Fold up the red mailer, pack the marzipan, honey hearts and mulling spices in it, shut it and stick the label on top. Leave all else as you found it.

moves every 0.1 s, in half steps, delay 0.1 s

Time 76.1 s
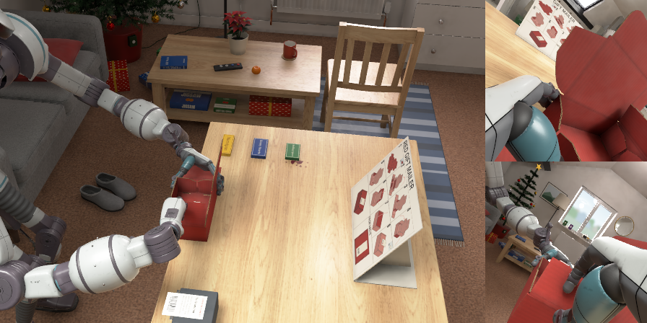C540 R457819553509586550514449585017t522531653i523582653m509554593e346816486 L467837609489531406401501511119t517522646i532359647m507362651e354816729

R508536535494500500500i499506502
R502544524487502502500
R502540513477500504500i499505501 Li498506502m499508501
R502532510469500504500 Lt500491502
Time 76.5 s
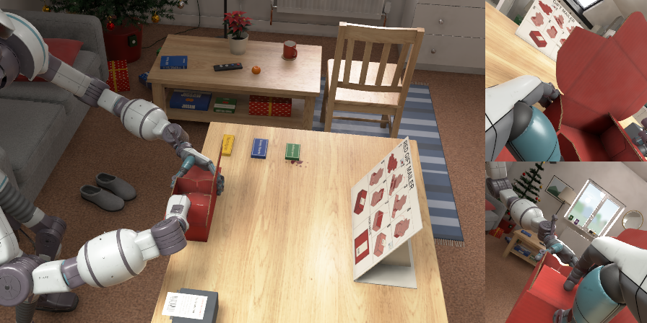C540 R458826559507589545514455588019t521531653i523587655m509554593e350816489 L467837609489531406401501512119t517522646i532359647m506362651e354816729

R503526511462500506500i499501500
R502524513456500506500 Lt500490503i499506503m499509502
R503524511456500506500i500499500 Lt500489503i499508503m499511502
R502522510458500507500t500502500i500497500 Li499509504
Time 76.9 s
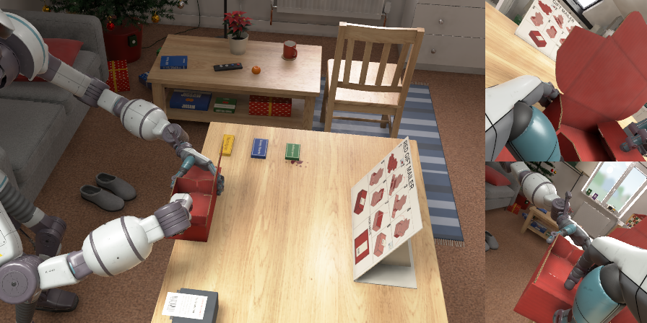C540 R458831560503598520514480597020t522531653i522589655m509554593e355812487 L467837609489531406401501512119t517522646i532357646m506361651e354816729

R503520508459502506500t500506499i501493499m500500497
R503520508459500506500i501493499m500499496 Lt500488504
R503518508465500506500t500506499i501494499m500499496
R502510507479500505500t500504499m500500496
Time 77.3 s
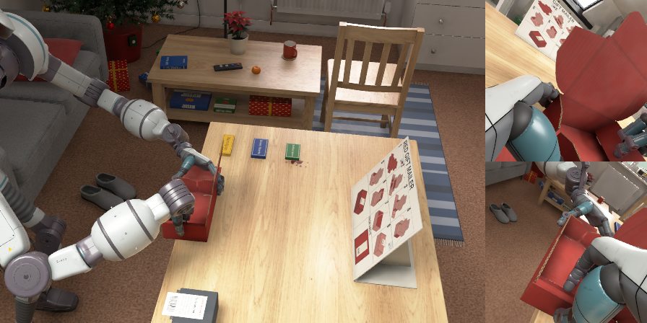C540 R458835561499600492515508599015t521533653i523584654m509553590e363806487 L467837609489531406401501512119t517522646i532358646m506362651e354816729

Rt500503500i500501500m500500496
Rt500502500
Rm500501499
Rm500501501
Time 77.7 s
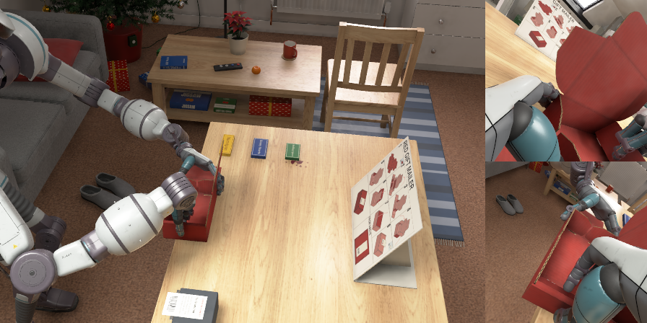C540 R458835561498599486515514598016t521532653i523584654m509553586e367805488 L467837609489531406401501512119t517523646i532358647m506362651e354816729

R501502499501500499500t502510498i501493499
R500502497t502513497i501491498
R498502493504500498500t502514497i501490498m500500499 Lt501487504i499507503m499510502
R498502493t502514497i501490498
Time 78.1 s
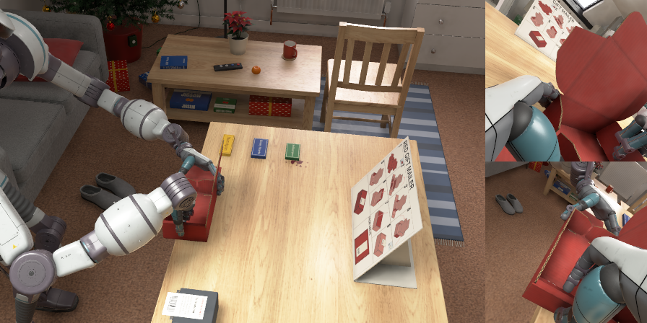C540 R458836560498599486515514598012t522535653i523581654m509554587e366805488 L467837609489531406401501512119t517523646i532358647m506362651e354816729

R500502494506500500500t502513497i501491498m500500498
R498502496t502513497i501490498
R498502496t502513497i502490498m500501498
R498500496503500500500t502513496i502490497
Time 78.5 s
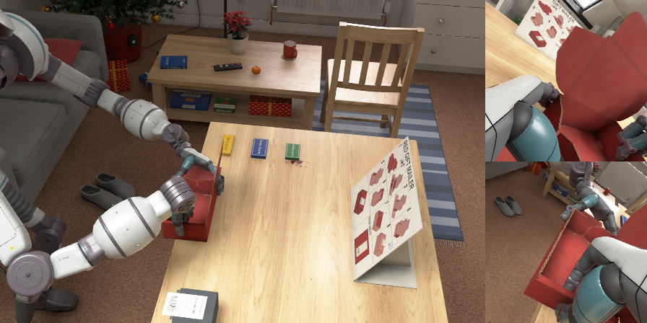C540 R458836559498599488515512598003t522541652i524576653m509554585e365805487 L467837609489531406401501512119t517522646i532358647m506362651e354816729

R498500496506500500500t502514496i502489497
R500500494t502515496i501489497m500500499
Rt502514496
R500500500t502514496i501490497m500500499
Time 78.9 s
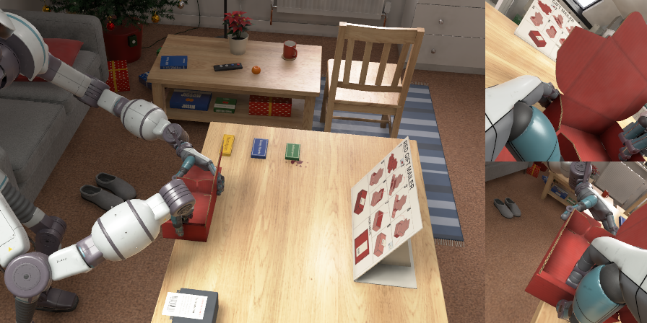C540 R458836558499600490515510598000t523546651i525571653m509555583e364805486 L467837609489531406401501512119t517522646i532358646m506362651e354816728

Rt502516495i502487496m500500499
Rt502517494i502486495
Rt503518494i503485495m500500499
Rt503519493i503484494m500500499
Rt503520493i503483494m500500498
Rt503522492i503481493 L500500500500500500500
Ri503480492
Rt503523491m500501499
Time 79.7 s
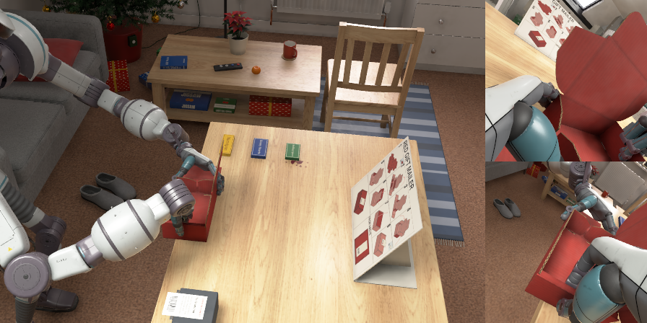C540 R458836558499600491515509598000t523547651i525571653m509555580e363805486 L467837609489531406401502512119t518522646i531358646m506362651e354816728

hold
R500502500503500500500t504524490i504479491 Lt501490503i499506502m500508502
R500502497514500497500 Lt500497501i500502501m500503501
R500500494527500495500 Lt500501500i500499500m500499500
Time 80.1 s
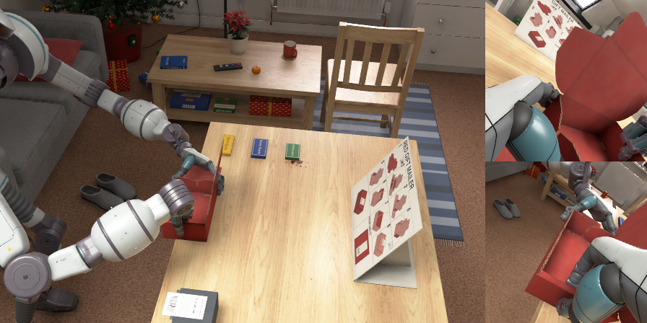C540 R458835558499600492515508598000t523547652i525571653m509556579e363805486 L467837609489531406401502512119t518522646i531358646m506362651e353816728

R500500492535500494500 Lt500501499m500500499
R500500492535498494500 Lt500501499i500500499m500499499
R500500492535500494500 Lt499501499i500500499m500499499
R500498492532500495500 Lt501503498i500498497m500497497
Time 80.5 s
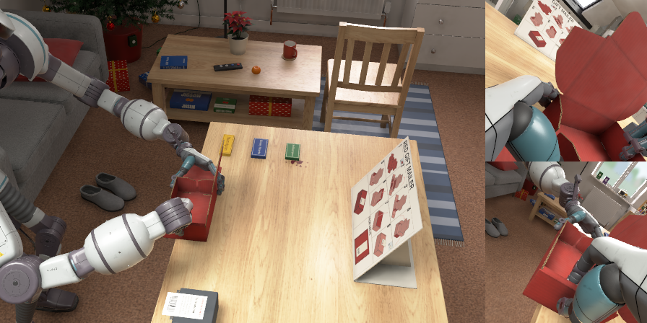C540 R458835557502599514515486598000t523549651i525572654m509556579e357809485 L467837609489531406401501512119t518524645i531356645m506360650e354816728

R498500496523500496500t504521491m500500499 Lt504508496i500494494m500492493
Lt500511493i499492493m500490491
Lt502510492i499490492m500489491
Lt501510490i499490491m500490491
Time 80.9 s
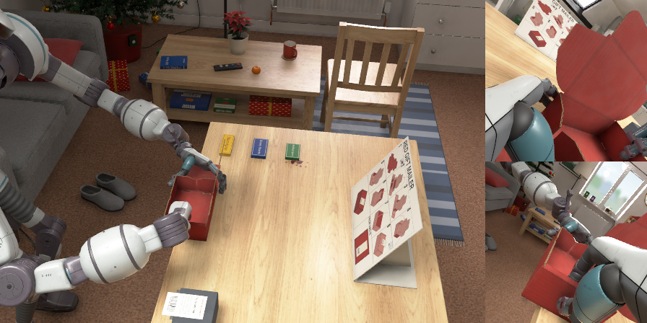C540 R458835557504596527515473595000t523550650i525573654m509556579e352813486 L467837609489531406401501512119t519535640i531349639m506352642e354816729

Lt502508492i500492493m500490491
Lt502507493m500493493
Lt502505495i500498498
R499498501t504519493i503476490 L497498500t501502498
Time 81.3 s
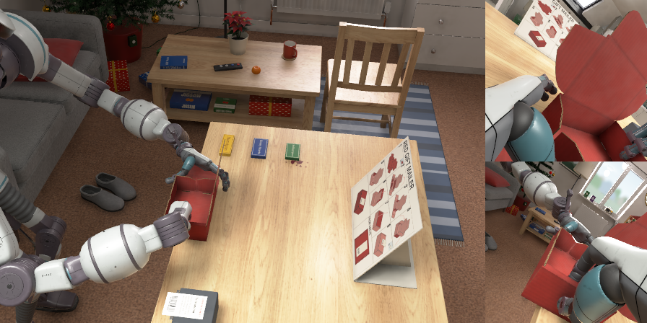C540 R458835557504596527515473595000t523550650i525573654m509556578e352813486 L467837609489531406401501512119t521544630i530340631m506341632e354816728

L496498502500500503500t501500500
R499498501
hold
hold
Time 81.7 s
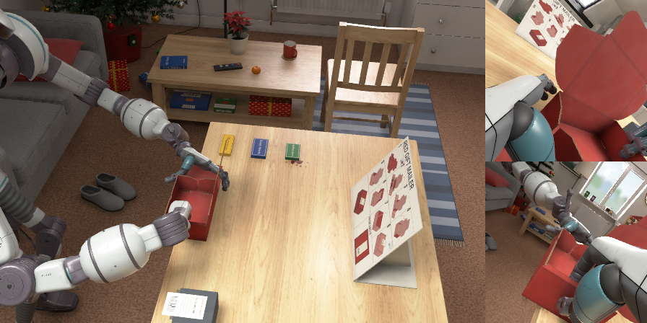C540 R458835557504596526515473595000t523550651i524573654m509556578e352813486 L467837609489531406401500512119t521544630i530340630m506340631e354815729

R502506504486500503500
R502510507473500505500t504514495i503482493
R502514507477500504500t504509497i502487495
R499520501t504506498i501490496
